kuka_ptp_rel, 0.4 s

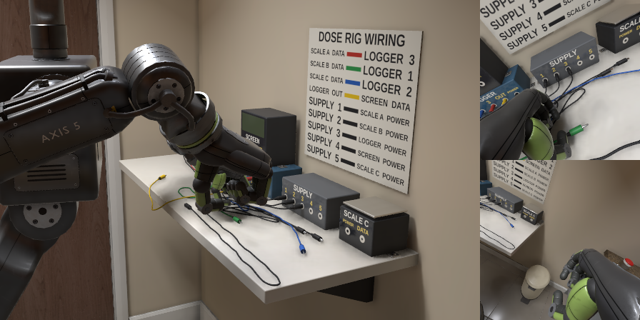R joints 98 118 -76 122 116 -71 -7, 279 -421 262, 0 23 -97, 96 26 6, 10, tips 18 29 106, 17 65 108, 6 43 74, -10 40 66, -21 39 60. L joints 82 63 -114 132 20 -67 114, 419 214 38, 13 -19 -97, -95 -31 -7, 10, tips 17 -29 106, 18 -64 107, 6 -44 74, -10 -40 66, -21 -39 60. Torso joints 456. Base. Camera 146 -1071 504, 21 94 -25, 98 -22 1

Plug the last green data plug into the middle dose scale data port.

R: GRIP(10.2)
L: PTP_REL {A1 -5.77, A2 -4.71, A3 0.10, A4 -4.34, A5 -4.99, A6 -0.10, A7 4.34}
L: GRIP(10.1)
